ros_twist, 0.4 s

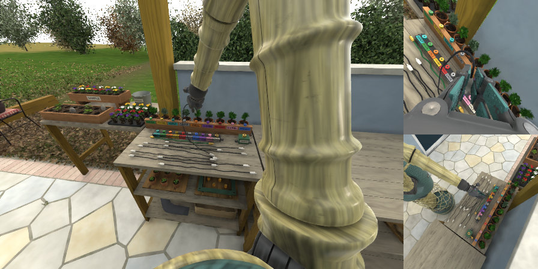R 779 -465 276, 66 -29 -69, -16 -95 25, 12. Base. Head -36 35. Camera 121 -52 615, 66 -48 -57, -59 -81 0

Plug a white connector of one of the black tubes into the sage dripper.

twist: {linear: {x: 0.102, y: 0.071, z: -0.096}, angular: {x: -0.10, y: -0.63, z: -0.35}}
gripper: {position: 0.000}
cmd_vel: {linear: {x: 0.000, y: 0.000}, angular: {z: 0.000}}
head: {pan: 0.00, tilt: 0.00}
